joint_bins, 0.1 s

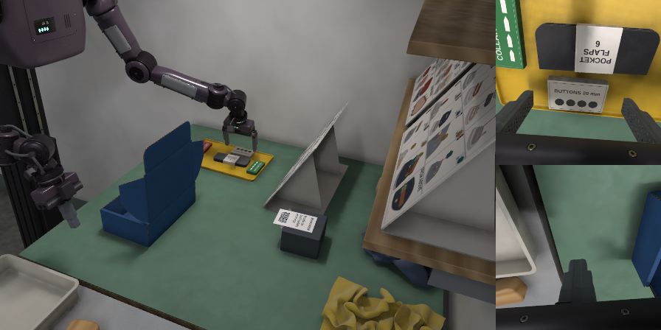R joints -27 12 9 115 -37 -65 37, 375 -266 134, 34 1 -94, -1 100 0, 0. L joints 17 16 9 57 6 -73 73, 500 469 57, -1 24 -97, -100 -4 0, 108. Torso joints 931. Base. Camera 1123 -863 823, -35 79 -50, 90 42 4

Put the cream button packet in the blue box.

128 128 128 128 128 128 128 0 133 128 127 116 129 135 129 251 128 128 128 128
